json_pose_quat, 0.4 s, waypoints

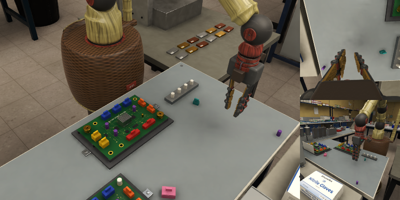R 700 17 985, -1 -1 -100, -100 0 1, 29. Base. Camera 994 -690 1610, -53 55 -65, 71 70 1
{"arm": {"position": [0.700, 0.017, 0.985], "rotation": [0.008, 0.707, -0.708, -0.002], "gripper": 0.029}, "base": [0.000, 0.000, 0.000]}

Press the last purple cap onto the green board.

{"arm": {"position": [0.830, 0.103, 0.966], "rotation": [0.003, 0.707, -0.708, -0.001]}}
